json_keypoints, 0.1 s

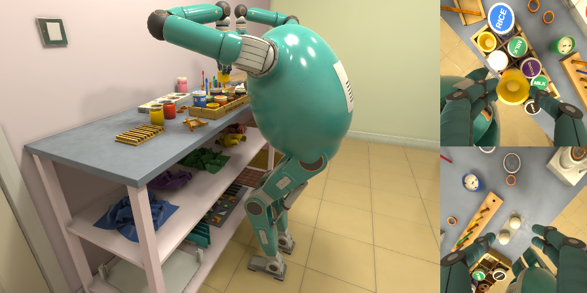R 373 -364 1043, 0 -1 -100, -77 -64 1, 60, tips 0 -39 145, 12 38 147, -12 38 146. L 292 17 1022, 0 1 -100, 76 -65 -1, 48, tips 0 33 145, 12 -32 147, -12 -32 147. Base. Camera -236 1030 1167, 44 -80 -41, -88 -47 -3
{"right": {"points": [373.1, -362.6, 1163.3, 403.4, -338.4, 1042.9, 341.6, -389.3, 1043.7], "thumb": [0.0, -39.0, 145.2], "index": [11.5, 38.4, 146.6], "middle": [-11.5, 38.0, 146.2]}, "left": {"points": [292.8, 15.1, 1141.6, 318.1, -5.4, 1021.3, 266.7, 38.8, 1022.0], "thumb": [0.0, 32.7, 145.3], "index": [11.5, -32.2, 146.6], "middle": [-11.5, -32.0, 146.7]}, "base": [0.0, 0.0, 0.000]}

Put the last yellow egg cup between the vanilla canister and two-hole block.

{"right": {"points": [373.0, -362.8, 1163.4, 403.6, -338.2, 1043.1, 341.4, -389.4, 1043.8], "thumb": [0.0, -38.6, 145.3], "index": [11.5, 38.7, 146.6], "middle": [-11.5, 38.7, 146.3]}, "left": {"points": [282.3, -28.9, 1127.6, 302.6, -45.4, 1007.5, 262.5, -10.4, 1007.8], "thumb": [0.0, 19.1, 142.5], "index": [11.5, -21.2, 144.7], "middle": [-11.5, -21.5, 144.7]}, "base": [-0.2, -0.1, 0.000]}
